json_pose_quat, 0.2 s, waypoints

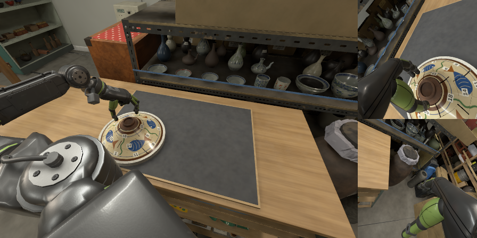R 331 -353 363, 0 0 -100, 100 0 0, 96, tips 15 -12 123, 21 106 124, 4 106 125, -13 107 122, -28 104 102. L 236 528 160, -2 0 -100, -99 17 2, 67, tips 15 -6 125, 23 -88 125, 6 -88 125, -10 -40 66, -22 -39 60. Base. Head 46 46. Camera 75 58 592, 49 50 -72, 71 -70 0
{"right": {"position": [0.331, -0.353, 0.363], "rotation": [0.000, -0.707, -0.707, 0.000], "gripper": 0.096, "thumb": [0.015, -0.012, 0.123], "index": [0.021, 0.106, 0.124], "middle": [0.004, 0.106, 0.125], "ring": [-0.013, 0.107, 0.122], "little": [-0.028, 0.104, 0.102]}, "left": {"position": [0.236, 0.528, 0.160], "rotation": [0.007, 0.645, -0.764, -0.007], "gripper": 0.067, "thumb": [0.015, -0.006, 0.125], "index": [0.023, -0.088, 0.125], "middle": [0.006, -0.088, 0.125], "ring": [-0.010, -0.040, 0.066], "little": [-0.022, -0.039, 0.060]}, "base": [0.000, 0.000, 0.000], "head": [0.795, 0.800]}

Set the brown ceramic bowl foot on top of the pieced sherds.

{"right": {"rotation": [0.001, -0.707, -0.707, 0.000]}, "left": {"position": [0.237, 0.532, 0.177], "rotation": [0.019, 0.645, -0.764, -0.026], "gripper": 0.083, "thumb": [0.015, 0.002, 0.125], "index": [0.023, -0.096, 0.125], "middle": [0.006, -0.096, 0.125], "little": [-0.021, -0.039, 0.060]}, "head": [0.793, 0.800]}
